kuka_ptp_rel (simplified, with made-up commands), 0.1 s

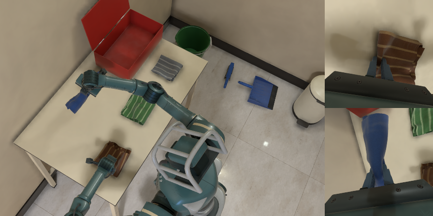R joints 94 11 -60 53 -126 106 121, 645 -149 253, 32 -14 -94, -95 -3 -32, 20. L joints 96 35 -110 119 -104 62 89, 404 67 16, 18 -18 -97, 0 -98 19, 13. Torso joints 310. Base. Camera -18 490 1758, 18 -44 -88, -86 -50 7

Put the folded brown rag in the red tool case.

R: GRIP(11.0)
L: PTP_REL {A1 -0.22, A2 0.23, A3 -0.01, A4 0.36, A5 -0.87, A6 -0.52, A7 0.48}
L: GRIP(6.2)
